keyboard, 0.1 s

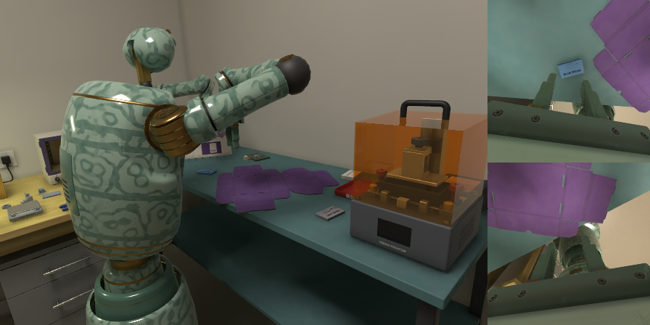R -53 233 1027, 0 100 0, 42 0 -91, 40. L -176 254 1385, -1 100 0, 54 1 -84, 40. Base. Camera 435, -2 28 96, 100 7 0

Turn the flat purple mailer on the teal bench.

R> d13 f21 s2 e3 L> d20 f15 s7 e1
